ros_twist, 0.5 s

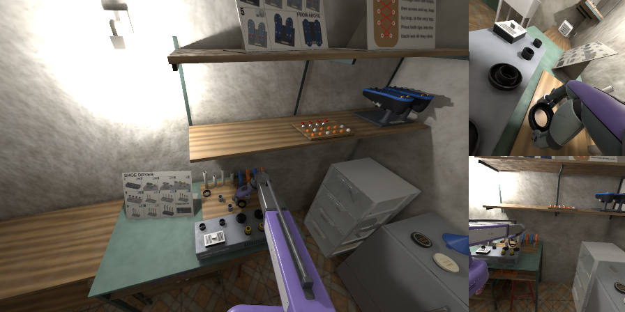R 656 147 91, 0 0 -100, -10 99 0, 53, tips 15 12 122, 24 79 123, 6 81 123, -8 30 75, -17 31 66. Base. Camera 44 174 922, 80 2 -60, 3 -100 0

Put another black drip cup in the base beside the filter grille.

twist: {linear: {x: -0.162, y: 0.136, z: 0.087}, angular: {x: 0.00, y: 0.00, z: 0.00}}
gripper: {position: 0.036}
thumb: {thumb_x: 0.001, thumb_y: 0.017, thumb_z: -0.002}
index: {index_x: -0.001, index_y: -0.009, index_z: -0.002}
middle: {middle_x: -0.001, middle_y: -0.012, middle_z: -0.002}
ring: {ring_x: 0.000, ring_y: -0.002, ring_z: -0.007}
little: {little_x: 0.001, little_y: 0.000, little_z: -0.011}
cmd_vel: {linear: {x: 0.000, y: 0.000}, angular: {z: 0.000}}
